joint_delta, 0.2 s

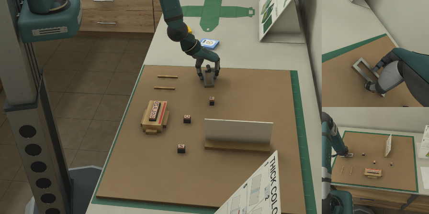R joints 6 65 104 -26 -3, 599 -46 27, 0 -3 -100, 100 -6 0, 21, tips 16 21 124, 15 70 125, 6 44 69. Torso joints 841. Base. Camera 282 -1461 960, 7 80 -59, 99 -13 -6

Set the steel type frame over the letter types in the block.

R493500503489406484t499503499i500497500m500500500 B500500500
